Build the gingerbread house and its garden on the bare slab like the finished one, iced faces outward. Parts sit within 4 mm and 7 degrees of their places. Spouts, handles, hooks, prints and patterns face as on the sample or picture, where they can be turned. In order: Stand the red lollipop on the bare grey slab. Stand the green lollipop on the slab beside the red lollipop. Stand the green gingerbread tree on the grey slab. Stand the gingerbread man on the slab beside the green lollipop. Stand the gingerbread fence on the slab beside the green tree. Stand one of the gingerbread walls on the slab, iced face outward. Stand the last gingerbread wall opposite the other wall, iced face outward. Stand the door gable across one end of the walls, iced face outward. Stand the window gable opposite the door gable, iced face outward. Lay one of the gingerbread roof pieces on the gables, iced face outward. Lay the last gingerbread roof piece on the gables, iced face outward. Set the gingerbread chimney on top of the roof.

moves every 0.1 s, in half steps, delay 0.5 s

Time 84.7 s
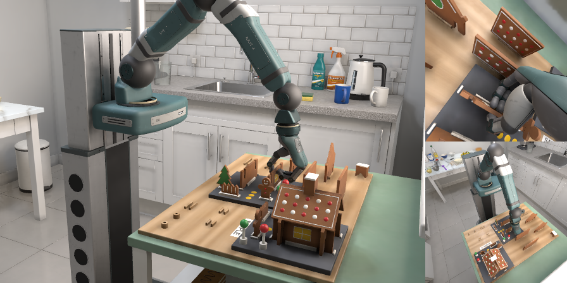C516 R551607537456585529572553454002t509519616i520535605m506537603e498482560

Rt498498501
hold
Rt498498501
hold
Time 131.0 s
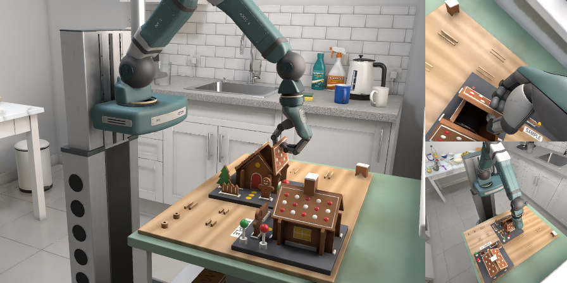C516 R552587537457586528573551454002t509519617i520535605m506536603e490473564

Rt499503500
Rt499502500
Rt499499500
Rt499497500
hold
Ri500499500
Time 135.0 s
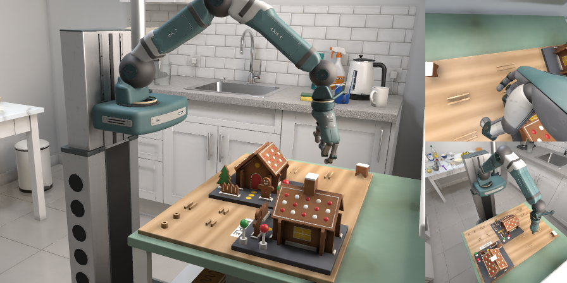C516 R587593557498582558515557420042t515508618i515586619m506543575e507488570

R562518528503540499500
R542512519503528499500
R522502510501514498500
R507500504
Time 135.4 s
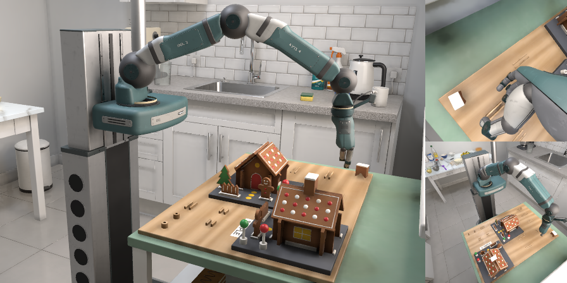C516 R608599566524579556480561423042t515508618i515586619m506543575e518504575

hold
hold
Ri506494504m499493499
hold
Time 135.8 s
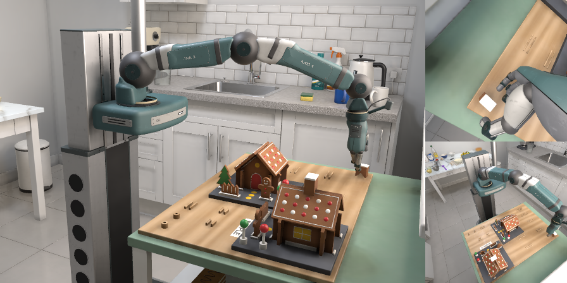C516 R621603572539578549458562434042t515508618i515586619m506543575e525522579

Ri506491502m499494500
Ri504484498m500497503
Ri502484497m500498504
Ri500485496
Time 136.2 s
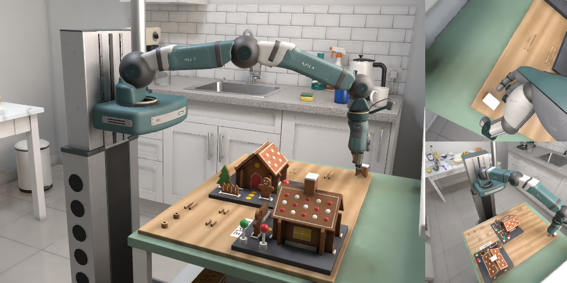C516 R622603573541578548457563435042t515508618i515586619m506543575e525523579

Ri498486495
Ri498486494
Ri498487493
Ri499488492
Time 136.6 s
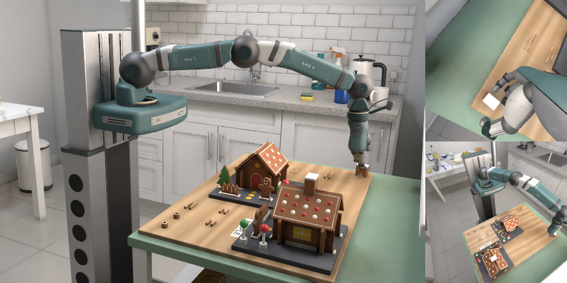C516 R622603573541578548457563435032t515508618i523575622m505535575e525523579

Ri499488492
Ri499489491
Ri499490490
Ri499491490
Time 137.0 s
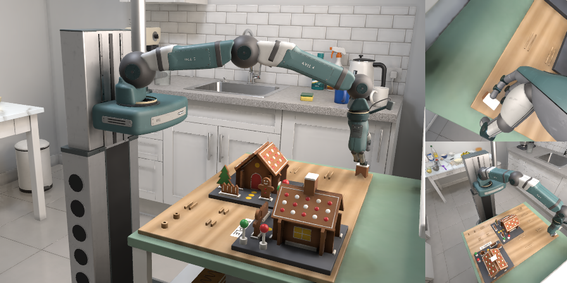C516 R622603573541578548457563435022t515508618i522555616m505534578e525523579

Ri499494492
Ri500497493
Ri500499495
Ri500500495
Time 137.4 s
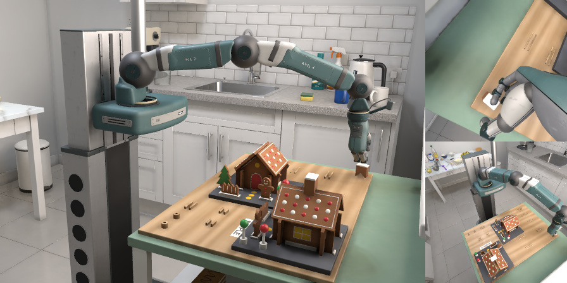C516 R622603573541578548457563435014t515508618i520539606m505534578e525523579

Ri500500495
Ri500500495
Ri500500496
Ri500501496
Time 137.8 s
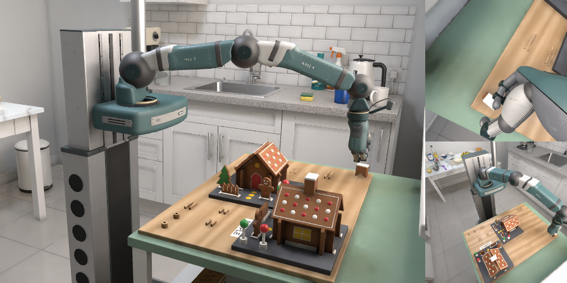C516 R622603573541578548457563435010t515508618i519530594m505534578e525523579

Ri500501496
Ri500501496
Ri500501496
Ri500501497
R500502500
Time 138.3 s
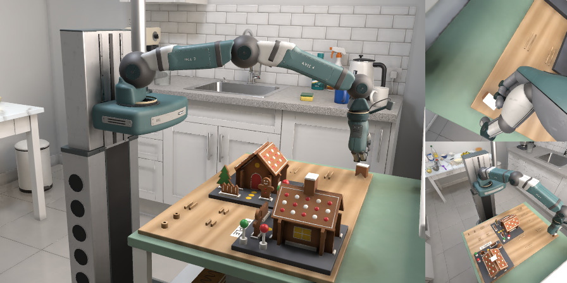C516 R622603573541578548457563435010t515508618i519530586m505534578e525523579

R499518497i500500499
R498534495
R498548495
R497550497
R500542500
R501528503
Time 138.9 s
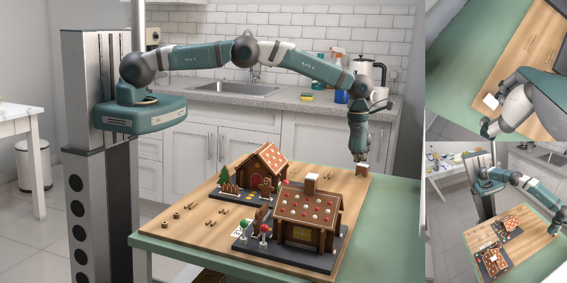C516 R622604573541578548457563435011t515508618i519532579m505534578e525523579

R501516503
hold
hold
hold
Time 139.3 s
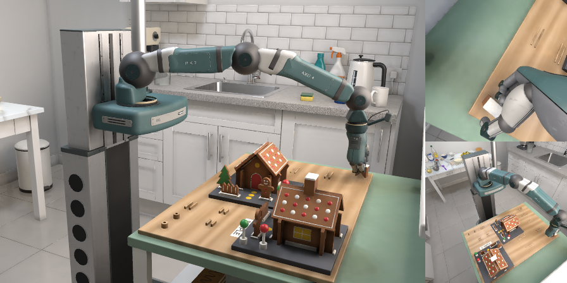C516 R622613572540578548457563435010t515508618i519532579m505534578e526528578

Rt490511500
hold
Rt492510500
Rt497510500
Rt499509500
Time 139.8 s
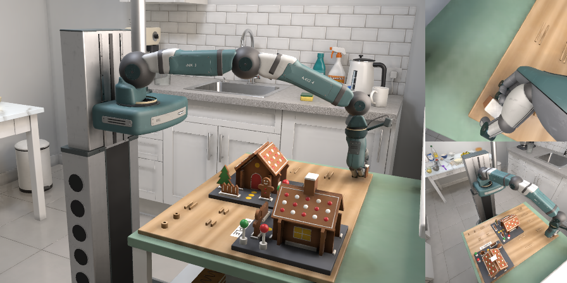C516 R622616572541578548457563435010t515508618i519532579m505534578e526531579

Rt499509500m501499499
Rt500509500
Rt500509500m501498498
Rm500498499
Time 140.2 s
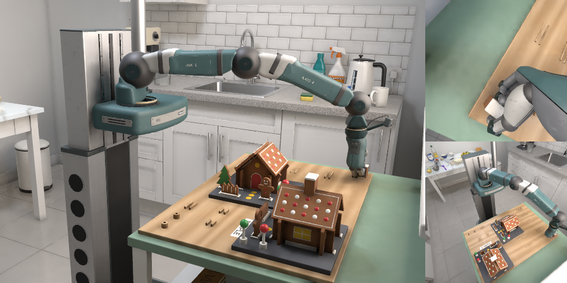C516 R622616572541578548457563435000t505518619i519532579m505534578e526531579

Rm499498499
hold
hold
R500490500
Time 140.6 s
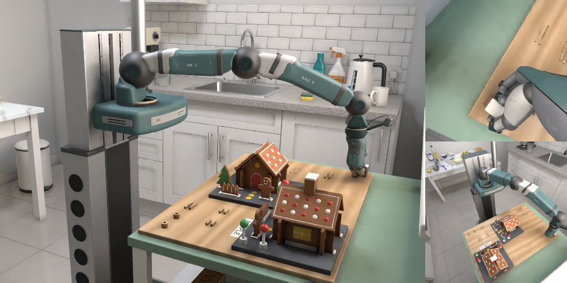C516 R622616572541578548457563435000t505520620i519532579m506535579e526531579

R496476499
R479460488500498500500
R458450475500496500500
R433446462499494502500
R415448452499492504500
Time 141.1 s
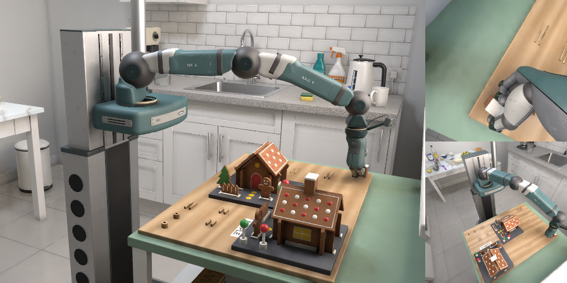C516 R622616572541578548457563435000t504520621i519532579m505534578e526531579

R403450450501492504500
R400452451501492504500
R397454454501492504500
R397456456501492504500
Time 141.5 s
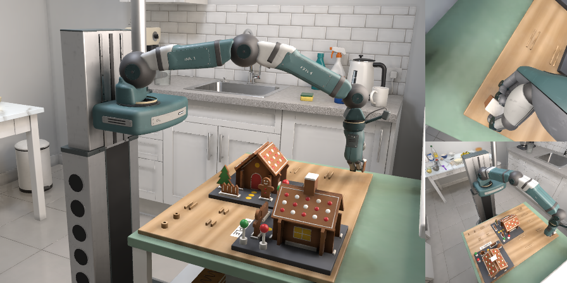C516 R618609570540578548458562434000t504521621i519532579m505534578e524519577

R395458460501492504500
R392460463501492504500
R391462467501492504500
R390464469501494504500
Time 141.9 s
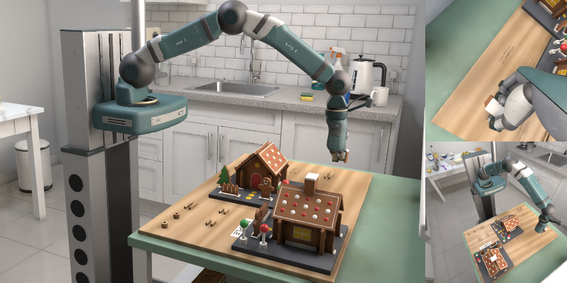C516 R599598560536579550460561432000t504521621i519532579m505534578e513496573

R390464471501494504500
R391466471501494504500
R397470473501492503500
R407478475501494503500
